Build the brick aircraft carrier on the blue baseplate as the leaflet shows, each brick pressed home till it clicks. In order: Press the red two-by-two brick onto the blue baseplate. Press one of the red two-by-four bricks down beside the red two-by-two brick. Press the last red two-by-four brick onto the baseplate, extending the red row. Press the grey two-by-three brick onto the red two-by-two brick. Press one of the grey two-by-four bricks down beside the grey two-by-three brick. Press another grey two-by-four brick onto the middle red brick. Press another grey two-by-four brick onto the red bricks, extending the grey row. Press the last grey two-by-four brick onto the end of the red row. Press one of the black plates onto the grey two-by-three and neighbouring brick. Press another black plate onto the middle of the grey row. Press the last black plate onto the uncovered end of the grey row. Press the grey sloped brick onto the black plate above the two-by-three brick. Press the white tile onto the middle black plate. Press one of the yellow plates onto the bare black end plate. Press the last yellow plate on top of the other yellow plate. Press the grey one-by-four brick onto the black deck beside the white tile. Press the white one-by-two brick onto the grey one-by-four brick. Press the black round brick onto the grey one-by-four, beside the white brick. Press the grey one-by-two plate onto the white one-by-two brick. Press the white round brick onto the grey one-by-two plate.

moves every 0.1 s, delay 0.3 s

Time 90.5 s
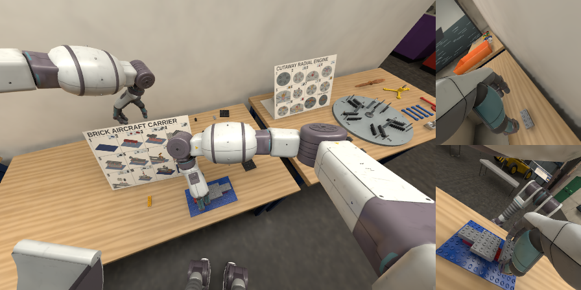C554 R483665305500600500534500406057t522519653i530597655m506597655e577594318 L393639393500600500595500531075t521490653i530394654m505394654e364536315

hold
hold
R501501500500501500500
R501502500
R501503501
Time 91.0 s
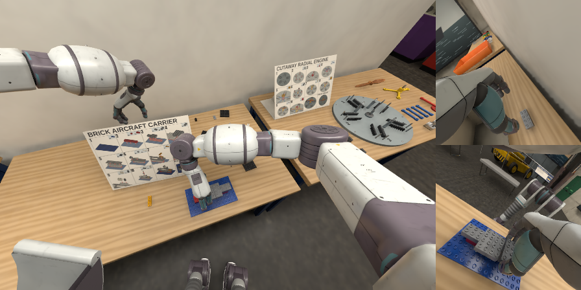C554 R483667305500600500534500406057t522519653i530597655m506597655e577595317 L393639393500600500595500531075t521490653i530394654m505394654e364536315

R501503501
R501502500
R500503500
R499507500
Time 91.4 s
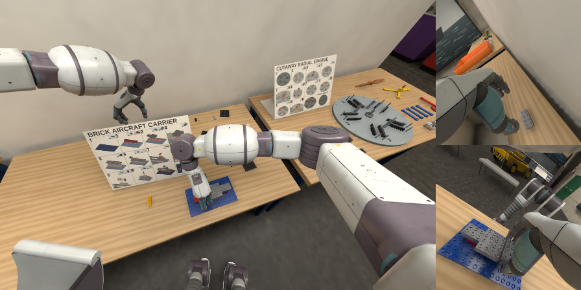C554 R483668305500600500533500406057t522519653i530597655m506597655e577595317 L393639393500600500595500531075t521490653i530394654m505394654e364536315

R499512500
R499511500
hold
hold
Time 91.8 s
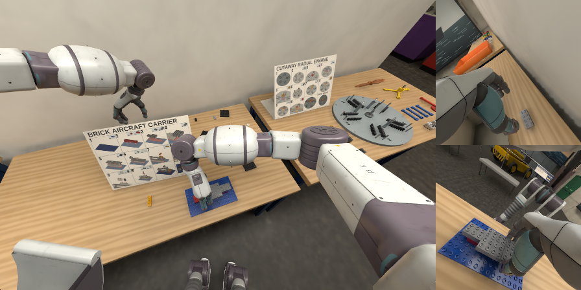C554 R483670305500600500533500406057t522519653i530597655m506597655e577596317 L393639393500600500595500531075t521490653i530394654m505394654e364536316

hold
hold
Le503490503
L500500501e508480506
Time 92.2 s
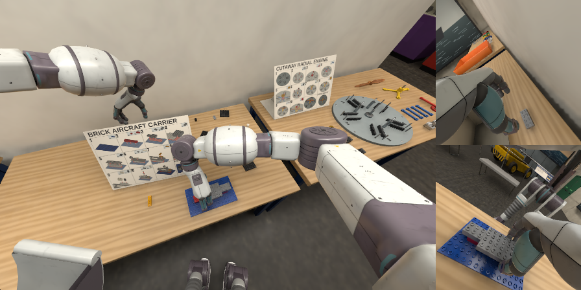C554 R483670305500600500533500406057t522519653i530596655m506597654e577596317 L393639393500600500595500531075t521490653i530394654m505394654e364536316

Le511475508
Le513475509
Le514476509
L500499502e516474509
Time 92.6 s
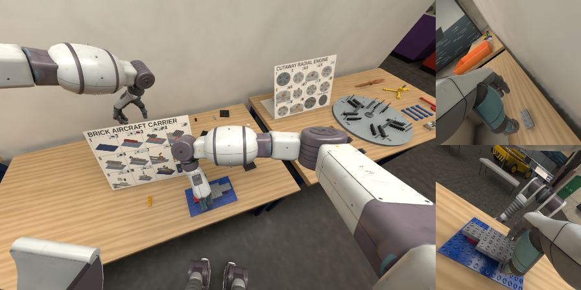C554 R483670305500600500533500406057t522519653i530596655m506597654e577596317 L393639393500600500595500531075t521490653i530394654m505394654e367530318

Le517474509
Le518476509
Le514481506
hold
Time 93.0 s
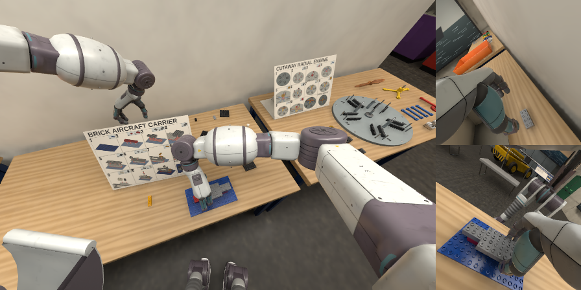C554 R483670305500600500533500406057t522519653i530596655m506597654e577596317 L393639393500600500595500531075t521490653i530394654m505394654e373519322

hold
hold
hold
Rt502529494i500481496m500490498 L500500501
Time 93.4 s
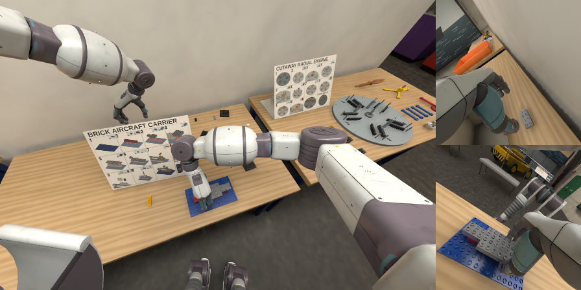C554 R483670305500600500533500406057t522519653i530596655m506597654e577596317 L393639393500600500595500531075t521490653i530394654m505394654e377514324

R500505501t501514498i500491499m500495499
R500502501t500499500i500500501m500499500
R501501501i500501500m500501500
R501499501
Rt501500500i500501500m500501500
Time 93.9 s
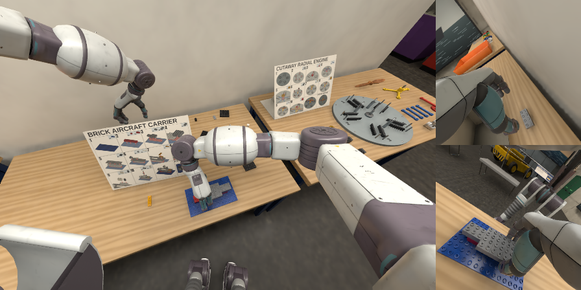C554 R483670305500600500533500406059t522518653i530597655m506597654e577596317 L393639393500600500595500531075t521490653i530394654m505394654e377514323

R500498500t500499500i500501500m500502500 L500501500
R500491499t500496500i500505500m500505500 L500508500e497510500
R501482500500499500500i500504500 L500517500e494521500
R506476504500493500500i500503500m500502500 L499528499e492532500
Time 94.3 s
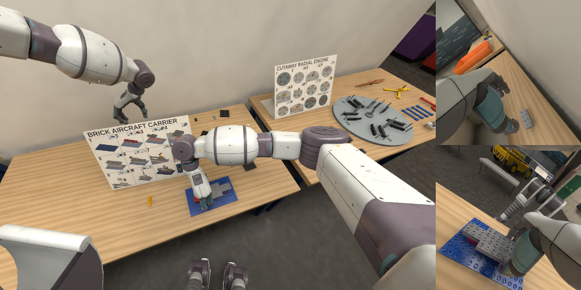C554 R484669305500600501533500406063t522516653i530599655m506599654e578595317 L393639393500600500595500531075t521490653i530394654m505394654e377514323

R511475508500487500500m500501500 L499535500e491540499
R517478512499483500500t499497500i500504500m500504500e502465516 L499541500e492546498
R521483514499481500500t499493500i500507500m500507500e503461517 L499543500e493549497
R524486518500481499500t500491500i499510500m500510500e505462514 L499538500e494545495
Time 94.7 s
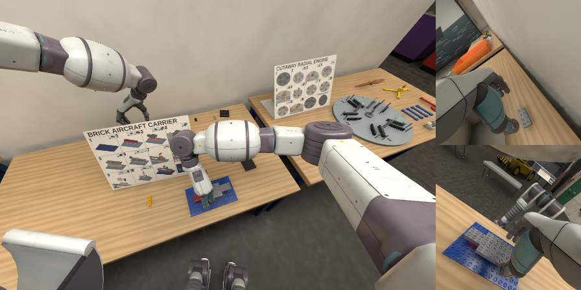C554 R486660307500600501542501409070t522513653i530603655m506603654e579590320 L393649393500600500595500531075t521490653i530394654m505394654e374527323

R526490517500482499500e505462512 L499533498e495539495
R522492515500485499500t500496500e505465510 L500523500501499499500e497529495
R517495511499489499500e503472507 L500517499e500519497
R509499506499494500500e501484504 L500510499
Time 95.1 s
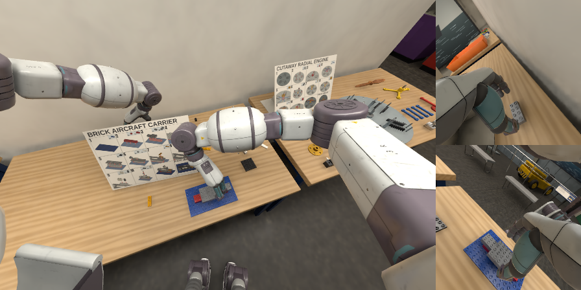C554 R496653314500600501566501425087t521505653i530612655m506612654e581573326 L393665393500600499595500531075t521490653i530394654m505394654e372545322

R503499503500498500500
hold
hold
R505499503500497500500e498487503 L500505500500501501500
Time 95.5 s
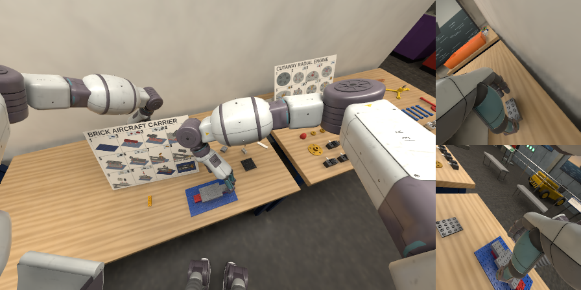C554 R501652317500600500573500432090t521503653i529613655m506613654e582565328 L393670393501600500595499532075t521490653i530394654m505394654e372551321

R511499507500493499500e498475506 L501511499
R514498510501491499500e501477504 L501514499500501500500
R514498510500491500500e505487501 L500514500t500497500i500503500m500502500
R514497510500491500500 L500510500t500493500i500506500m500505500
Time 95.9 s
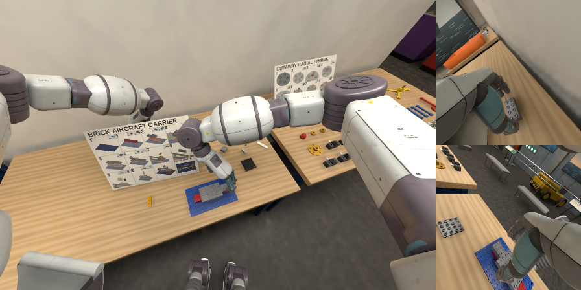C554 R503652319500600500577500436090t521503653i529613655m506613654e582560329 L393672393500600500595500531075t521490653i530394654m505394654e373552322

R515497510500490500500 L500507500
R521497514500487500500 Lt500495500i500505500m500505500
R526497517500484500500 L500501500t500496500i500505500m500505500
R525499516500485500500 Lt500496500i500505500m500505500
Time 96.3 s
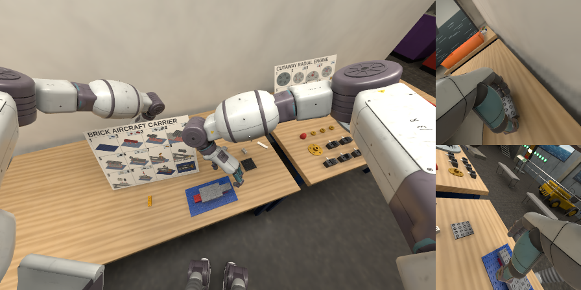C554 R509651323500600500585500447090t521503653i529613655m506613654e585555329 L393676393500600500595500531066t521485653i530399654m506398654e374554322

R519499512500489500500 Lt500501500i500499500m500505500
R509500506500494499500 Lt500495500i500503500m500501500
Lt501483498i500510499m500504499
Lt502471495i499518497m500507498
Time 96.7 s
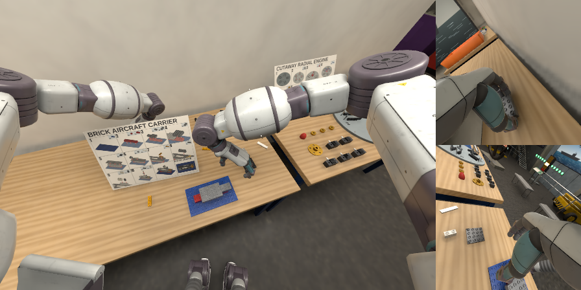C554 R519650329500600500594500466090t521503653i529613655m506613654e591549328 L393677393500600500595500530061t521484653i530402654m506402654e374554322

R500500501 Lt502470495i499518497m501509498
Lt502470494i499520497m501511498
Rt500498500i499503500m500493499
Rt500493500i497508500m500469489 Lm500511498
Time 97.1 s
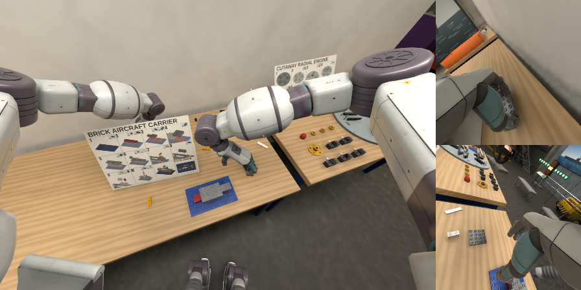C554 R520650330501600500595499468090t521503653i529613655m506613654e591549328 L393677393500600500595500530058t521481653i530403654m505403654e374554322

Rt500488500i494513499m501450467
Rt500486499i493509499m502452448
Ri495508498m502471456
hold
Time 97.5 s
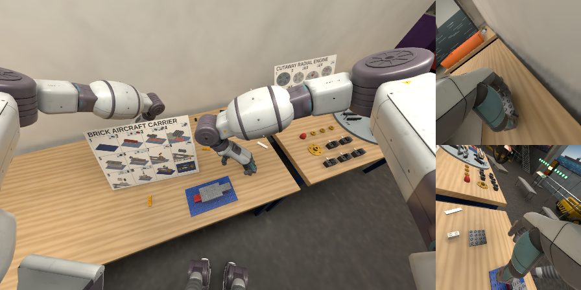C554 R520650330501600500595499467086t521496654i526622655m506583643e591549328 L393677393500600500595500530058t521481653i530403654m506403654e374554322

Rm501497491
Rm501499493
R501500500500499500500t500506501i500499500m500500494 L500499500
R505500504500493500500t500509501i500495501 L500488500
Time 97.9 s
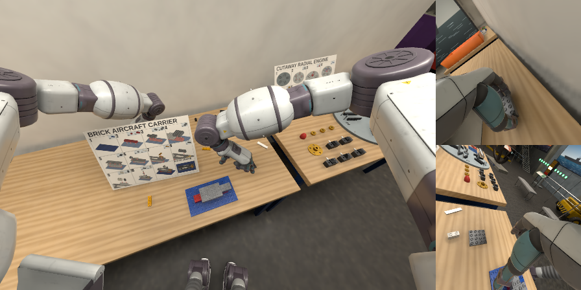C554 R520650330501600500595499467084t521487652i522629653m508554599e591549328 L393677393500600500595500530058t521481653i530403655m505403654e374554322

R510500510500487500500t500512501i500492502 L500475500500501500500
R514501514501484500500t500511500i500491501 L501463499500502500500e488478493
R517505516500483500500t500511500i500490501 L501457498500503500500e486475492
R519509518500483500500t500511500i500489500 L502451498500505500500e484473489
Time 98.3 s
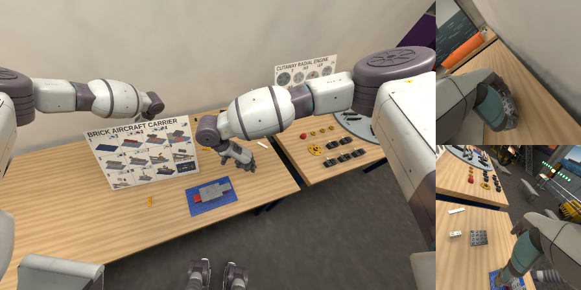C554 R522650332501600500597499477073t522495653i522625654m508554593e592547327 L393671393500600500595500530058t521481653i530403655m505403654e372552321

R520513518500483500500t500510499i500489500 L502448498499507500500e483473487
R519514519501483500500i500489499 L503445498499508500500e483472486
R519518518501483500500t500506496i500489493 L504446495499508500500e484475485
R518523517501483500500t500505493i500495497 L505446494499508500500e484476483
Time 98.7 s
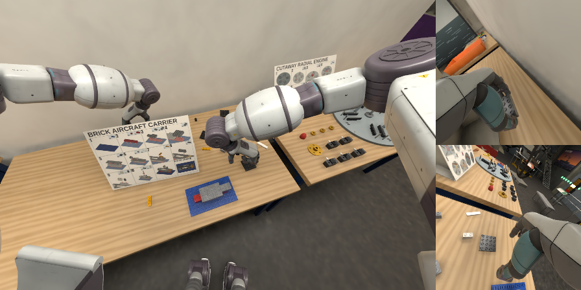C554 R529654340501600500600499502053t522509653i522611655m508554593e596544326 L394651392500600501597500523058t521481653i530403655m505403654e365540317

R516526517501484500500t500503495i500497496 L506444494500509500500e486476484
R512530511501486501500t500505502i500495501m500500499 L508448491499509500500e487478484
R508529507501489501500t501499502i500498497m501500500e507519496 L510449489499510500500e487481483
R504523504501494500500t502499498e509525493 L513448486499511500500e488481483
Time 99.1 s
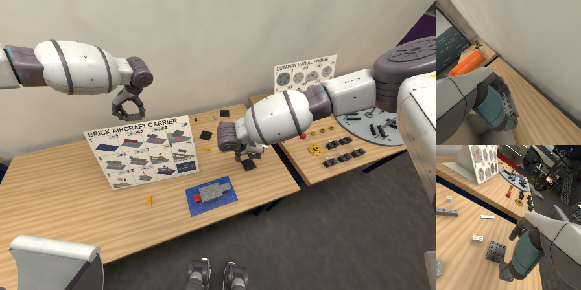C554 R537663348501600500596499527041t522516647i522602651m508554593e600544325 L396627390500600501600500510058t521481653i530403655m505403654e358529310

R502519500t499499496i500502497m500500501e505523495 L516452482499511500500e489484484
R500509500t499500497 L521454478500511500500e491483485
L524461473499511500500
L529471468499511500500
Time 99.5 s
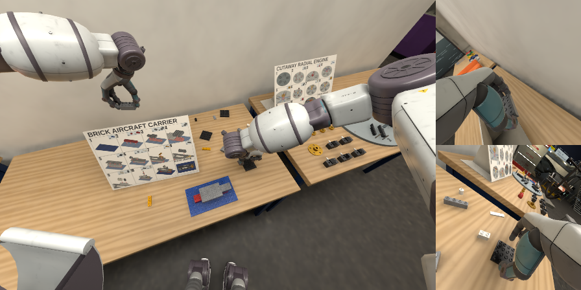C554 R539673350501600500593499536040t523516647i522599648m509554593e602552323 L401605384500600500600500494058t521481653i530403655m505403654e353521302

L533480464499511500500
L536488461499512500500e499494497
L537492460499512499500e501493499
L538495460499512499500e504493503
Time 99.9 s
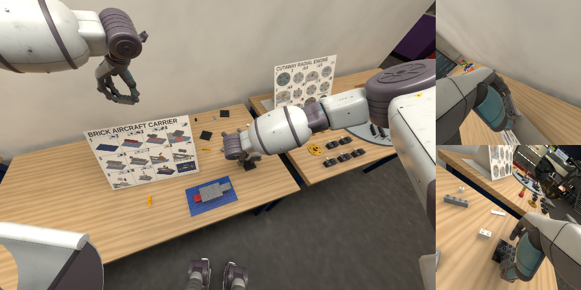C554 R539674350501600501593499536040t522517646i522600647m508554593e602553323 L413591371499600501597501478058t521481653i530403655m505403654e350517297

L538495462499513500500
L538497465498513500500
L539497468498512499500
L540498473499512499500e519490519
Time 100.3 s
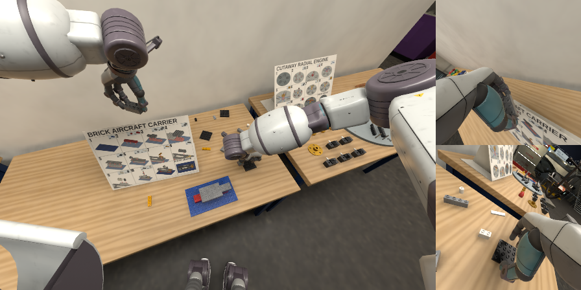C554 R539674350501600501593499536040t522517646i522600647m508554593e602553323 L429588353499600501592501460058t521481653i530403655m505403654e351514298

L541498478499512499500e525484522
L542499484499512500500e529475524
L542500488499512500500e534475525
L541505492499512500500e533482525
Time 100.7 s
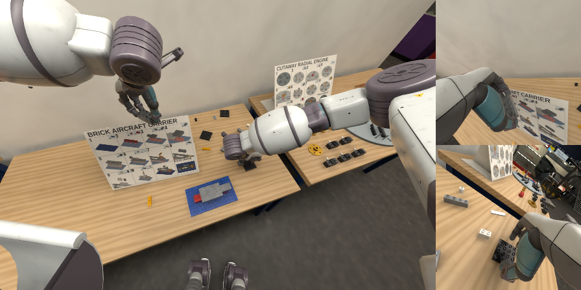C554 R539674350501600501593499536040t522517646i522600647m508554593e602553323 L445587341499600501583501444058t521481653i530403655m505403654e359509306

L539513495499512499500e533494525
L536523497499512499500
L530535497499511499500
L524544497500511499500
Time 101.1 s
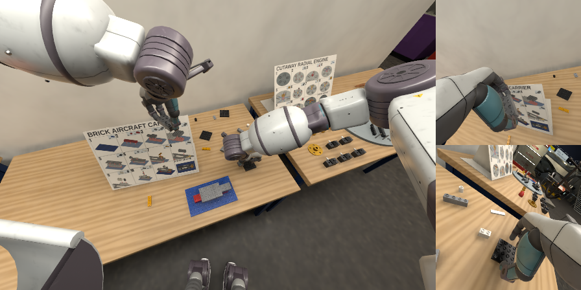C554 R539674350501600501593499536040t522517646i522600647m508554593e602553323 L463589338499600500571501430058t521481653i530403655m505403654e374502317

L519548496500511499500e521525521
L513550493500510499500
L510549490500509499500e510538514
L507550487500509499500e509542511
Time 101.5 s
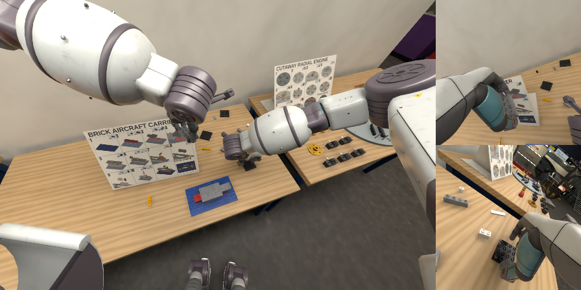C554 R539674350501600501593499536040t522517646i522600647m508554593e602553323 L474606336499600500559500419058t521481653i530403655m505403654e385510328

L504554484500509499500e511540510
L502547483500507499500e510533509
L501535484501505499500e508526506
L500529485500504500500e504525503
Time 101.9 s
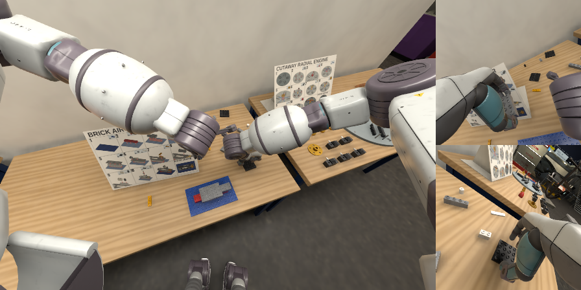C554 R539674350501600501593499536040t522517646i522600647m508554593e602553323 L477628331499600499547500412058t521481653i530403655m505403654e391526334

L500528485500504500500e501530501
L499528484500504500500e500533500
L498527482500503499500e495540496
L498527481500503499500e495538495
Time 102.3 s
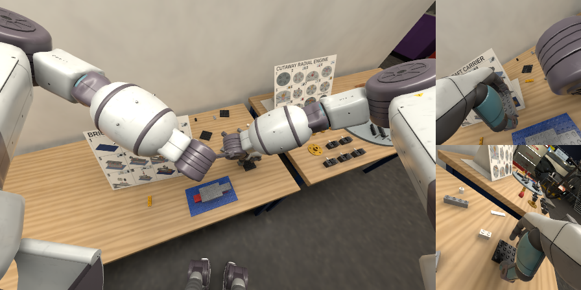C554 R539674350500600501593499536040t522517646i522600647m508554593e602553323 L478641324499600499541500409058t521481653i530403655m505403654e393538336

L498528479500503500500e496539493
L498530475500503500500e496544489
L497534470500503500500
L497526478
